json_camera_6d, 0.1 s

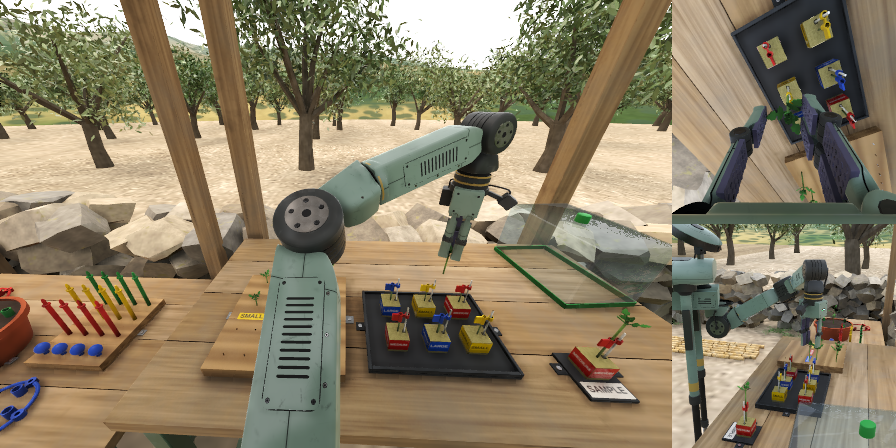R 268 51 521, -2 89 46, -46 40 -79, 37. Base. Camera 478, 0 -89 -46
{"arm": {"position": [0.268, 0.051, 0.521], "rotation": [0.889, 0.225, -0.399, -0.458, 0.405, -0.792], "gripper": 0.037}, "base": [0.000, 0.000, 0.000]}

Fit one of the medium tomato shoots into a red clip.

{"arm": {"position": [0.311, 0.059, 0.525], "rotation": [0.864, 0.249, -0.438, -0.504, 0.400, -0.766], "gripper": 0.037}, "base": [0.000, 0.000, 0.000]}
